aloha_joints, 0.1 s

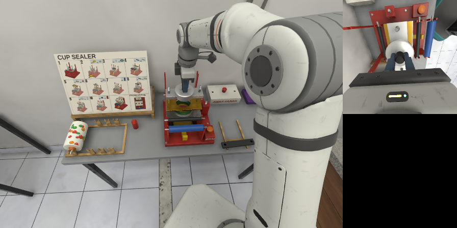R joints -51 27 90 0 63 102, 414 440 265, 0 1 -100, -77 -64 -1, 24. Torso joints 463. Base. Head 36 53. Camera -17 194 735, 48 35 -80, 59 -81 0
[-0.892, 0.471, 1.570, 0.001, 1.092, 1.773, 0.21, 0.463, 0.000, 0.000, 0.000, 0.633, 0.933]

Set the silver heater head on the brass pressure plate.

[-0.893, 0.497, 1.611, 0.000, 1.025, 1.774, 0.09, 0.463, 0.000, 0.000, 0.000, 0.633, 0.933]
